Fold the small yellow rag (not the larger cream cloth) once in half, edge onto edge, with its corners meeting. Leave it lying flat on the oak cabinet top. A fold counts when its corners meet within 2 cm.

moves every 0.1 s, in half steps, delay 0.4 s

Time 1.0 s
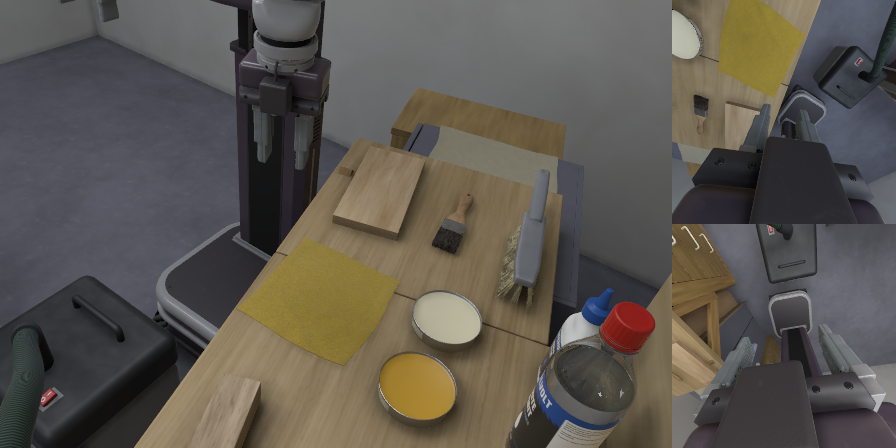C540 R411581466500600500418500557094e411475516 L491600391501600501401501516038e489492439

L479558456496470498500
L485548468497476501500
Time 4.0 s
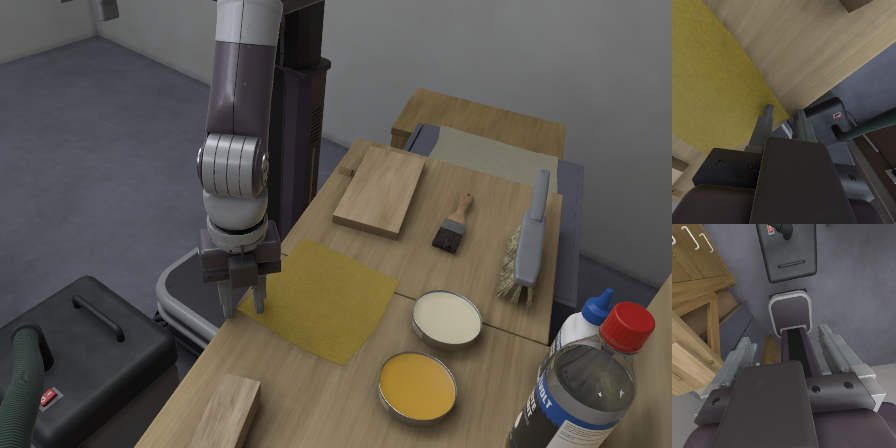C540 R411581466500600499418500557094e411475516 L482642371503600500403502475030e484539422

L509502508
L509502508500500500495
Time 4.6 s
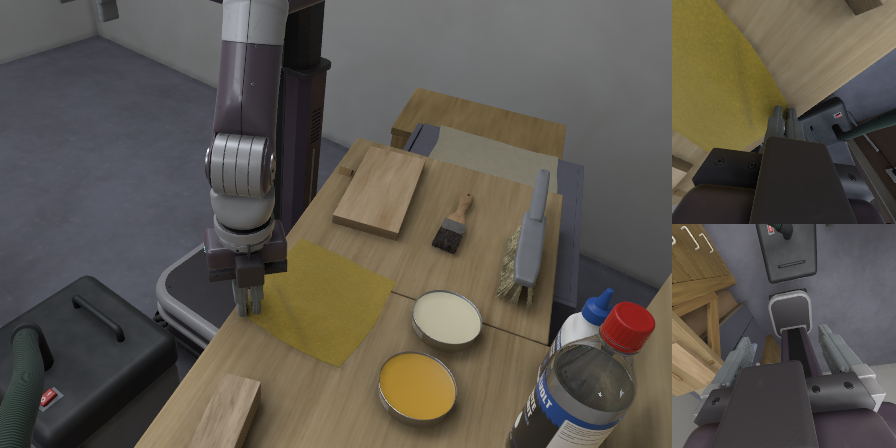C540 R411581466500600500418500557094e411475516 L485642371502600500403502475002e485537422

L524458521488464503500
L533456529488464503500
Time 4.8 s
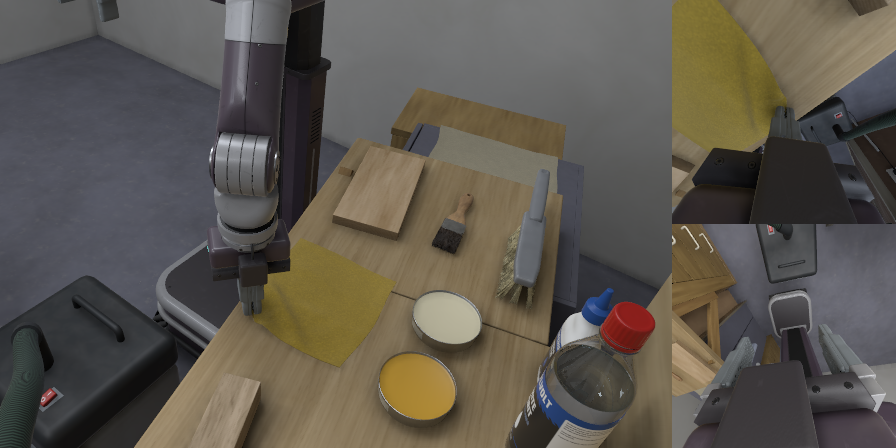C540 R411581466500600500418500557094e411475516 L485642371502600500403502475002e486537422

L542460535488464502500
L547466542488464502500
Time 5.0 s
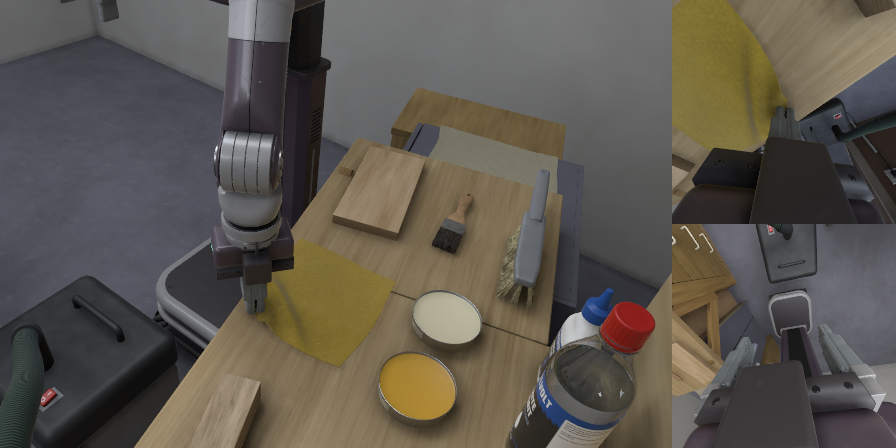C540 R411581465500600500418500557094e411475516 L487640372501600497405500468002e487531423

L553476544488466502500
L555486545488466502500
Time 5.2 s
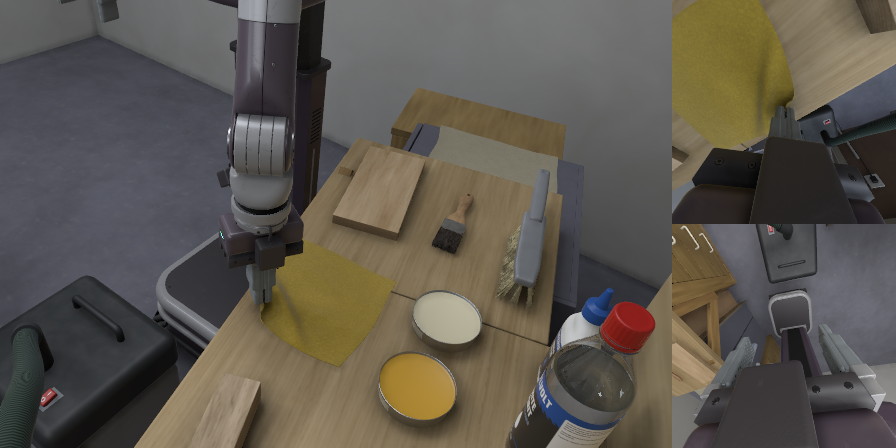C540 R411581466500600500418500557094e411475516 L490636375500600493411497455002e490524425

L555498545488464502500
L551508543487464501500
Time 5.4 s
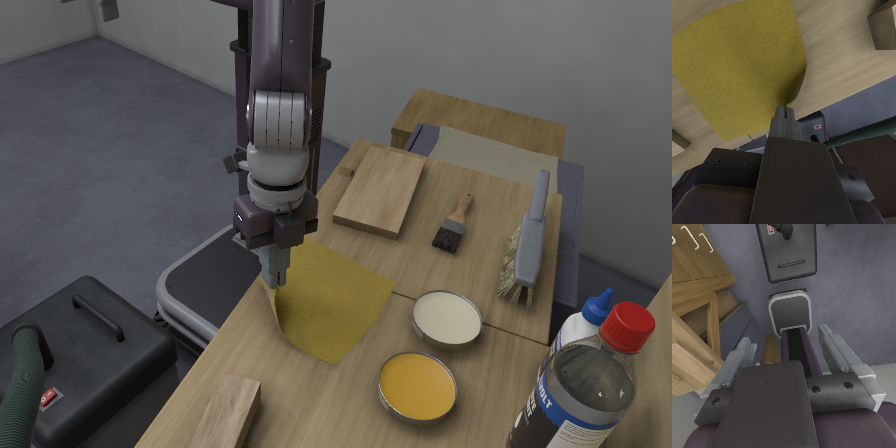C540 R411581466500600500418500557094e411475516 L495632378501599488417494444002e493517427

L543514538487466501500
L535516530488468502500
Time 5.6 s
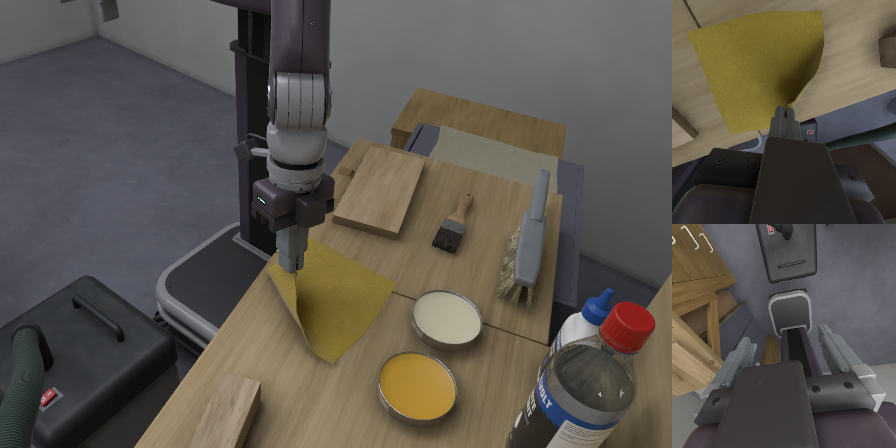C540 R411581466500600500418500557094e411475516 L500630383501599483425490434002e497513430

L522510520493480501500
L507504509497492501500
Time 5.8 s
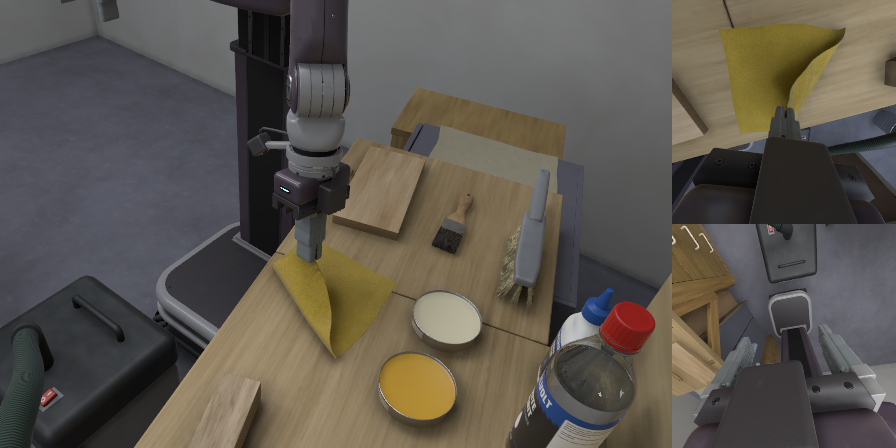C540 R411581466500600500418500557094e411475516 L506630387503598479435486425002e500512431

hold
L499498502
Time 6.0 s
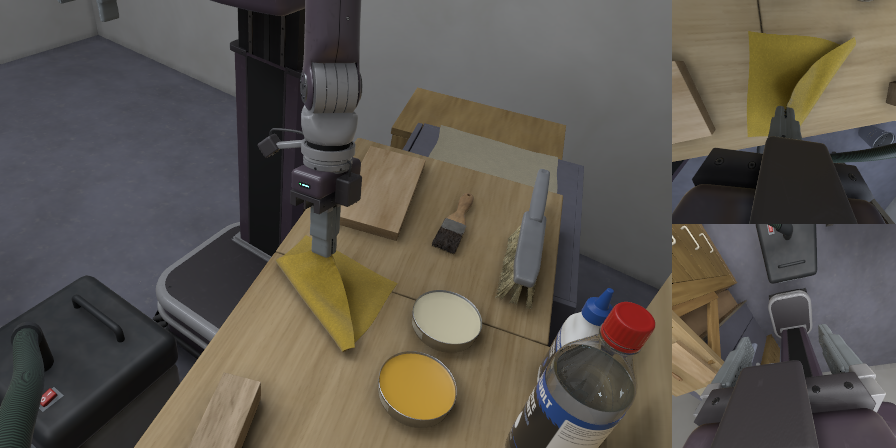C540 R411581466500600500418500557094e411475516 L511632391505597475445482419002e502513432

hold
hold
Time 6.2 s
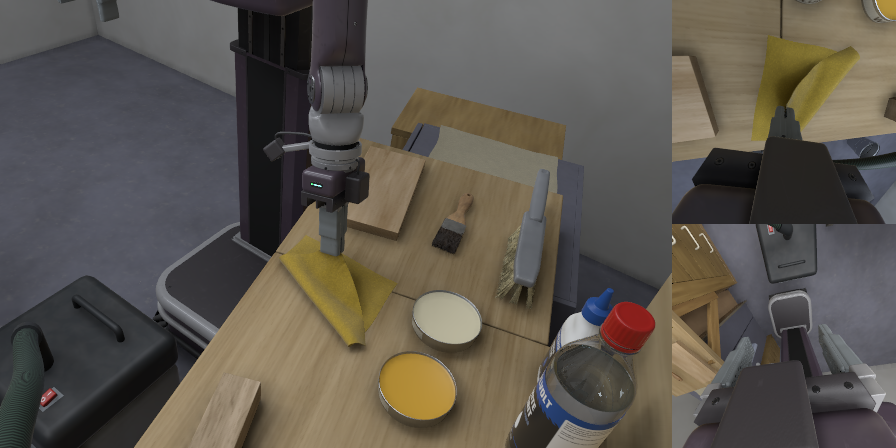C540 R411581466500600500418500557094e411475516 L512633392506596473450480416002e503513432

hold
hold
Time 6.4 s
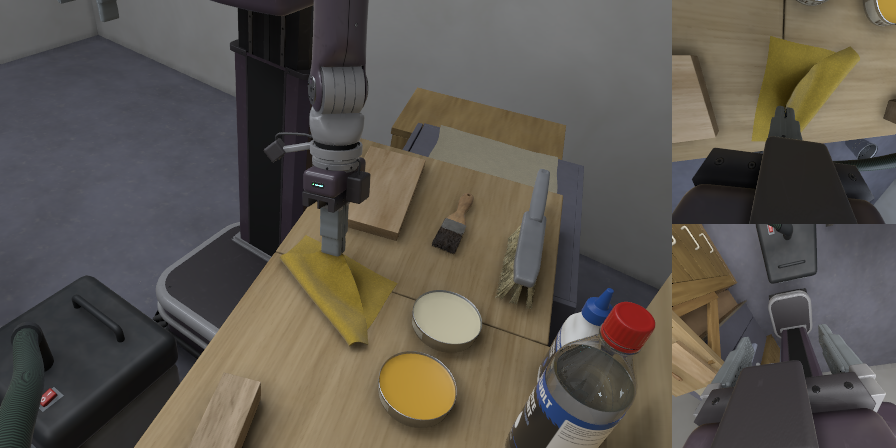C540 R411581466500600500418500557094e411475516 L512633392506596473450480416002e503513432

L498496504
hold
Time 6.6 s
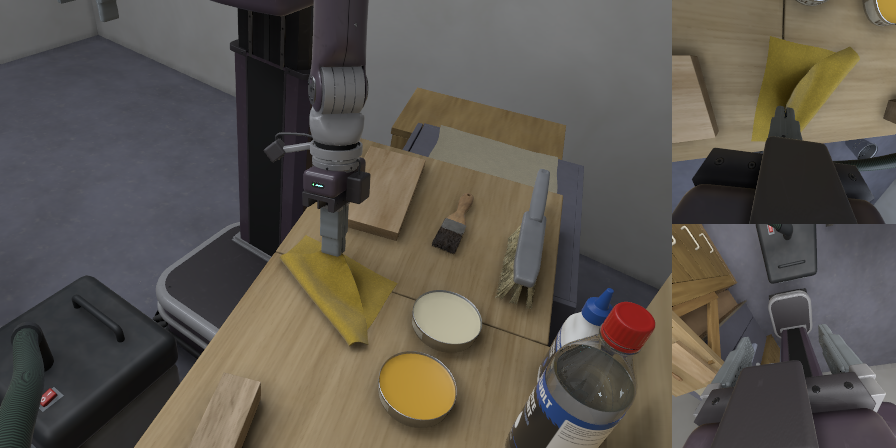C540 R411581466500600500418500557094e411475516 L512633392506596473450480416002e503513432

L500496504
hold
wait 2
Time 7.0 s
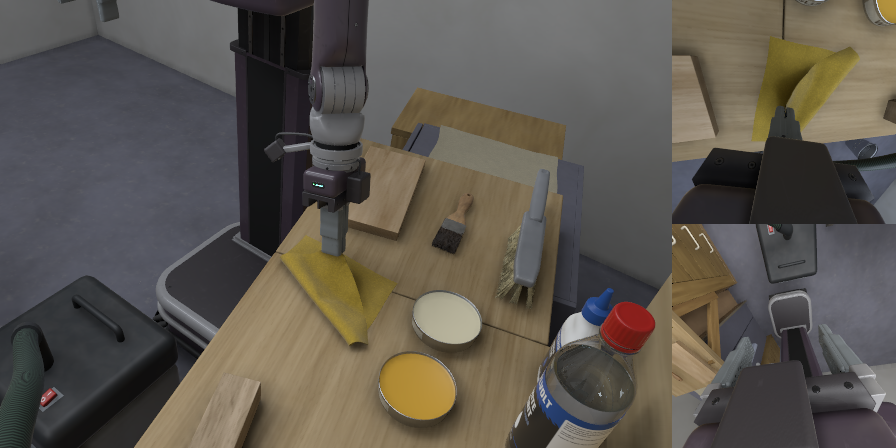C540 R411581466500600500418500557094e411475516 L512633392506596473450480416002e503513433

L496496516494486504500
L492494529491470507500
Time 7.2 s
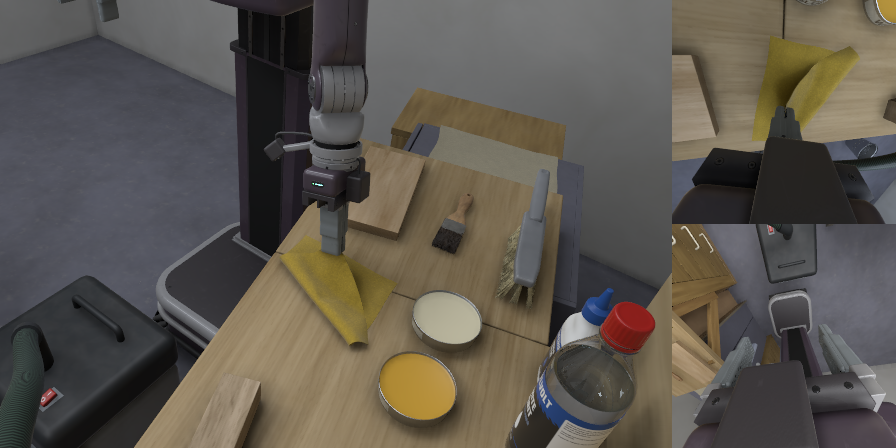C540 R411581466500600500418500557094e411475516 L512633393506596473450480416002e503513433

L489494537490464509500
L484494539489464511500
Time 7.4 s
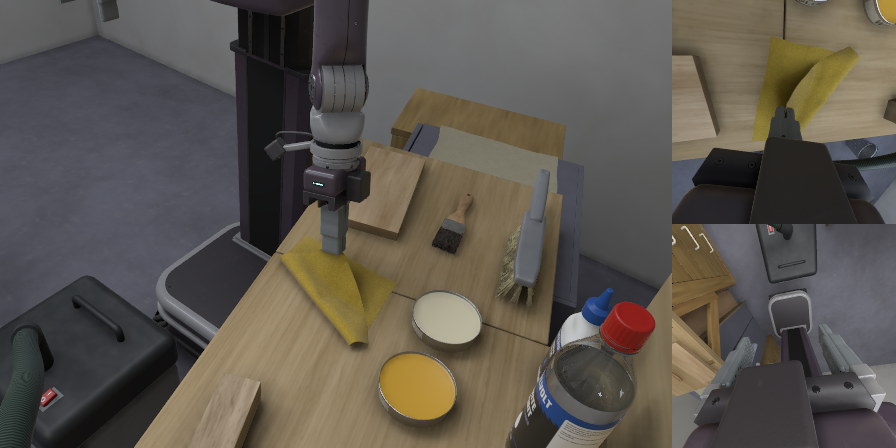C540 R411581466500600500418500557094e411475516 L512633393506596473450480416002e503513433

L480494537489464511500
L478494532490466513500
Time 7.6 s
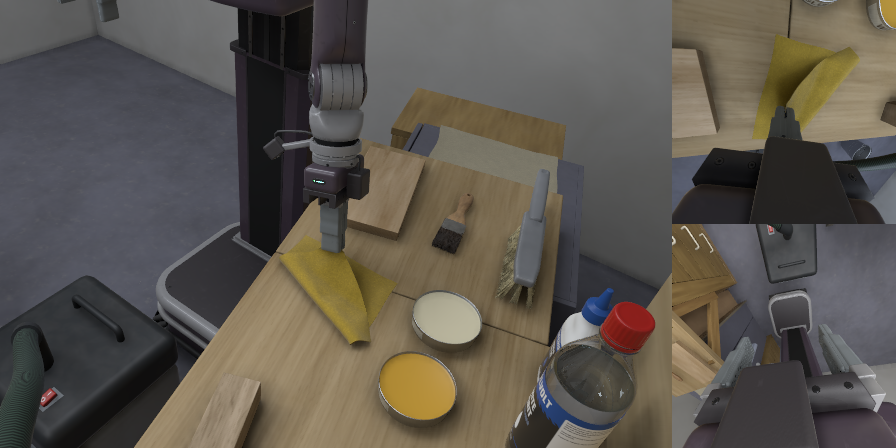C540 R411581466500600500418500557094e411475516 L512633394506596471457477413002e503513433

Re500502500 L478494526490466513500e492496499
L482496523490468513500
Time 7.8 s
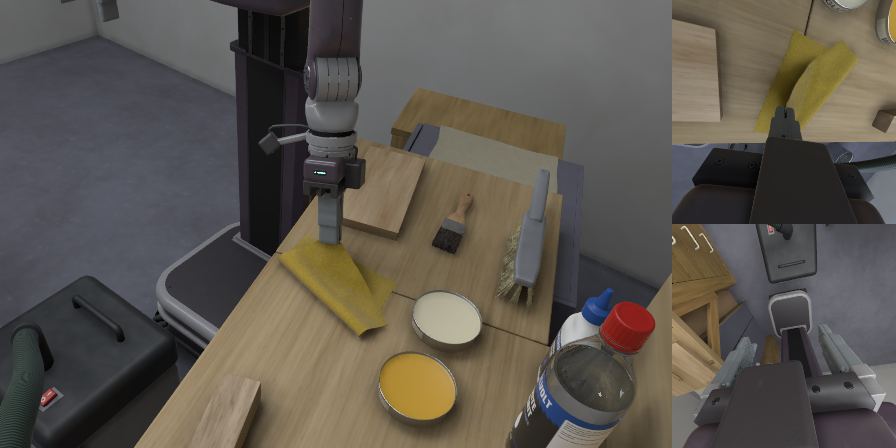C540 R411581466500600500418500557094e411475516 L510632399507594468473471408002e502511435

L490496513492480508500
L495498507
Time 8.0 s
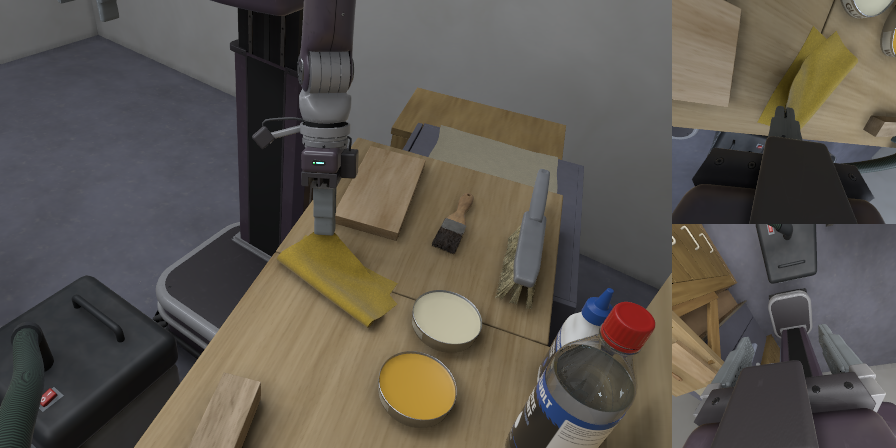C540 R411581466500600500418500557094e411475516 L508632402507593465487466407002e501510436

hold
L499498502
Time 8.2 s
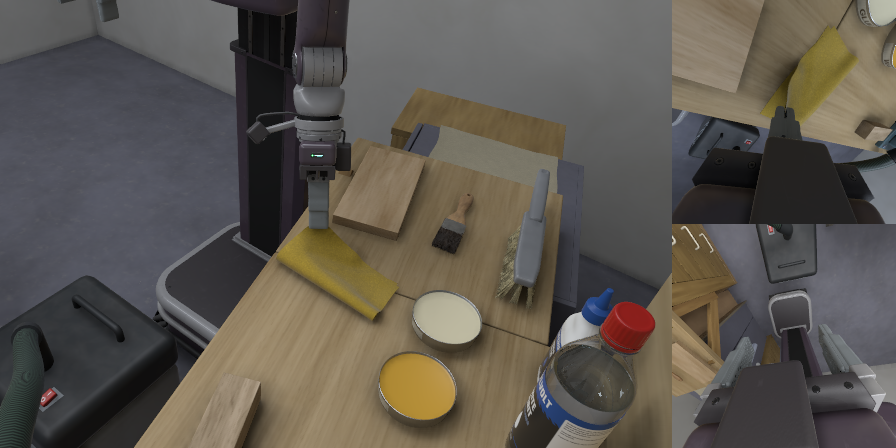C540 R411581466500600500418500557094e411476516 L506632405507592463500463407002e500510435

hold
hold
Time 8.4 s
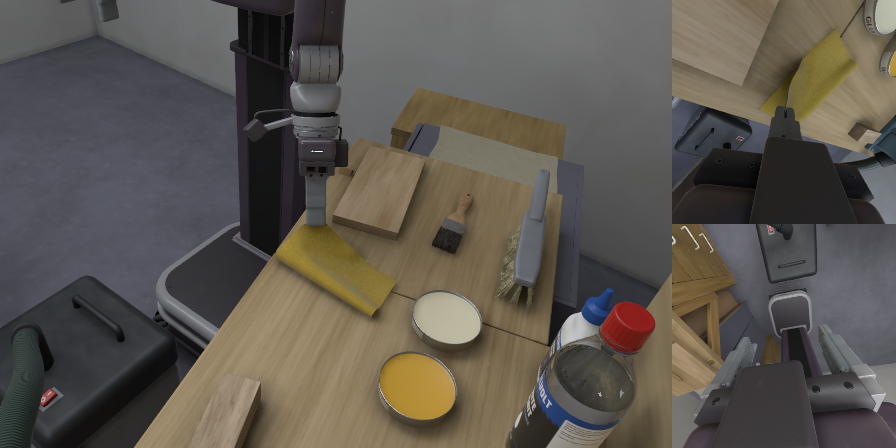C540 R411581466500600500418500557094e411476516 L505632405507592461503461408002e500510435

L495510513
L489524521
L490532519
L495532513500500500512
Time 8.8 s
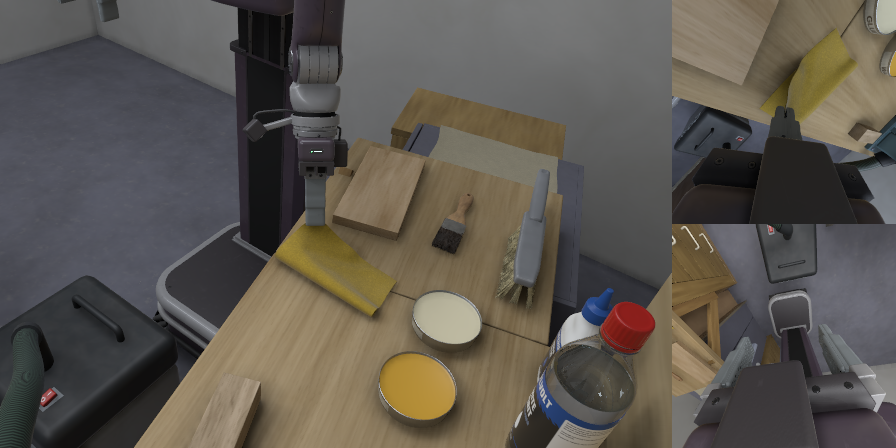C540 R411581466500600500418500557094e411476516 L505632405507592462503461408002e500510435

L498518510
L501498509500500500513
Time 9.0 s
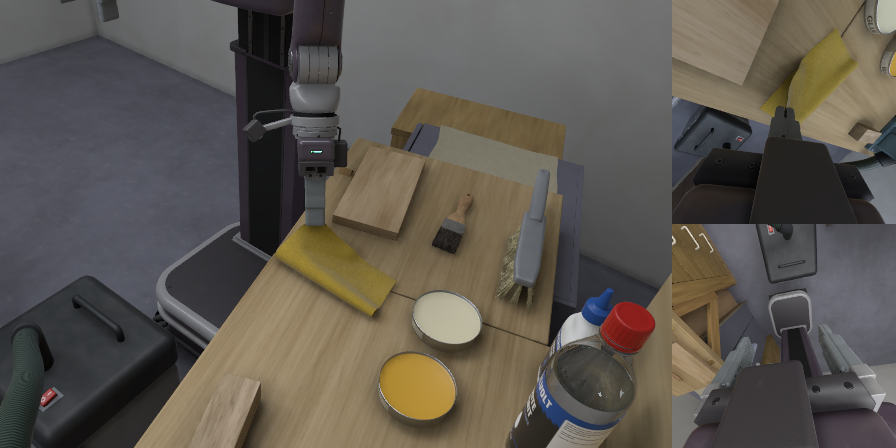C540 R411581466500600500418500557094e411476516 L505633406507592462503461408002e499511435

L500486511
L499480513
